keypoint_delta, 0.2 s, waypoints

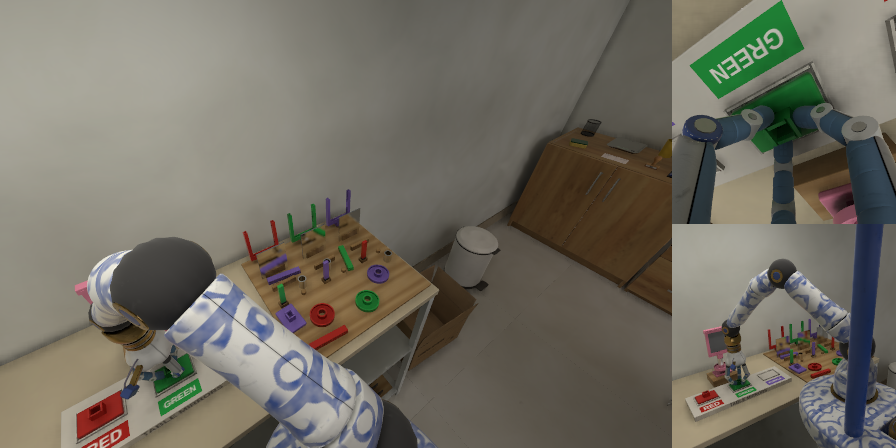R -398 710 303, 2 100 1, -91 1 41, 20, tips 0 -19 146, 15 9 145, -16 9 145. Base. Camera 1618, 0 65 76, 100 0 0

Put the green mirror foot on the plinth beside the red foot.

R500500500505500497493500503t500496500i503502500m497502500 B500500500
